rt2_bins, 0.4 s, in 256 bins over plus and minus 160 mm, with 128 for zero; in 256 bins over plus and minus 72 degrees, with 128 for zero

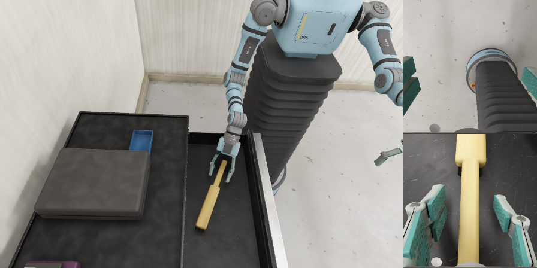R 485 -346 867, 64 -24 -73, -33 -94 2, 60. L 552 212 1074, 0 0 -100, 0 -100 0, 120. Camera 986 -474 1714, -64 5 -76, 0 100 6

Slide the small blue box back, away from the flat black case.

0 119 109 184 128 128 132 128 128 128 128 128 128 128 0
